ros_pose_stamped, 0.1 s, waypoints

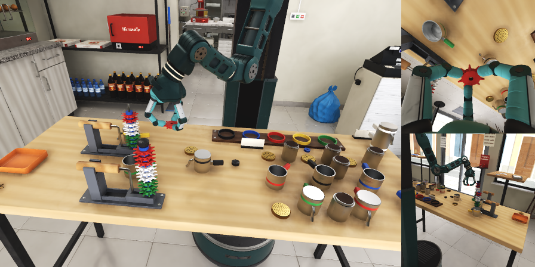R 386 -314 177, 0 0 -100, -21 98 0, 34, tips 0 -20 135, 24 14 136, -24 14 136. Base. Camera 1001 -203 521, -86 -2 -51, -4 100 3
pose: {position: {x: 0.3865, y: -0.3142, z: 0.1775}, orientation: {x: -0.105, y: 0.994, z: 0.002, w: 0.001}}
gripper: {position: 0.0342}
thumb: {thumb_x: 0.0000, thumb_y: -0.0203, thumb_z: 0.1351}
index: {index_x: 0.0242, index_y: 0.0140, index_z: 0.1356}
middle: {middle_x: -0.0241, middle_y: 0.0139, middle_z: 0.1358}
base: {forward: 0.0000, left: 0.0000, turn_left: 0.000}

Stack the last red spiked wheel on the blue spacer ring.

pose: {position: {x: 0.3593, y: -0.3618, z: 0.1984}, orientation: {x: -0.104, y: 0.995, z: 0.000, w: 0.000}}
gripper: {position: 0.0194}
thumb: {thumb_x: 0.0000, thumb_y: -0.0194, thumb_z: 0.1346}
index: {index_x: 0.0211, index_y: 0.0121, index_z: 0.1342}
middle: {middle_x: -0.0208, middle_y: 0.0119, middle_z: 0.1343}
base: {forward: 0.0006, left: 0.0000, turn_left: 0.001}
